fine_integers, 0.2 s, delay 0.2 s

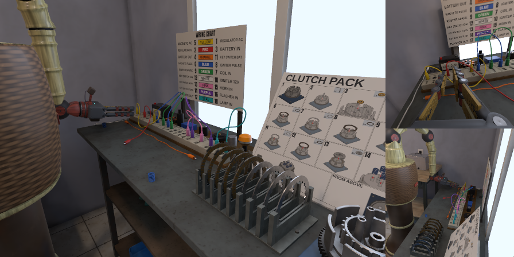R 529 286 83, 98 -6 -18, -8 -99 -12, 16. Camera 104 -704 330, 59 74 -31, 77 -63 -3
52886,28637,8324,-23728,2131,-19818,1646

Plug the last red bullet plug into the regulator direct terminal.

48421,26288,10589,-21337,11989,-16322,2043
